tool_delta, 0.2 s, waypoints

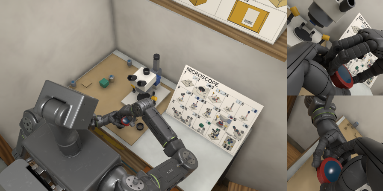R -90 1144 755, 0 100 0, -81 0 58, 46, tips 13 10 104, 20 68 105, 5 68 105, -8 36 47, -18 35 42. L -94 1155 759, 91 7 -41, -40 -11 -91, 39, tips 12 -8 104, 20 -70 105, 5 -48 105, -8 -34 55, -18 -32 50. Base. Camera 1278, 0 78 62, 100 0 0

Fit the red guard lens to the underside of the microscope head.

R500500500500500500485t501516498i499491499m500493499r500501500l500500500 L500500500500500500497i500501500m500505500r500500500l500500500
